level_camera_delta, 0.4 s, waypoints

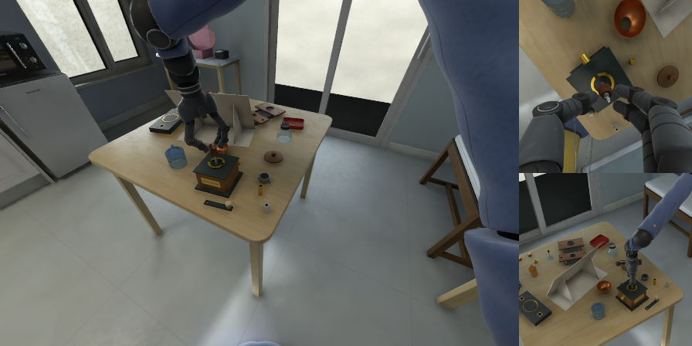R -162 375 553, 12 99 7, 84 -14 53, 26, tips 0 -24 175, 15 25 177, -15 24 177. Base. Camera 554, 0 68 74, 100 0 0

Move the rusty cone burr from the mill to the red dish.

R500514500500500500502t500498502i500500501m500500501
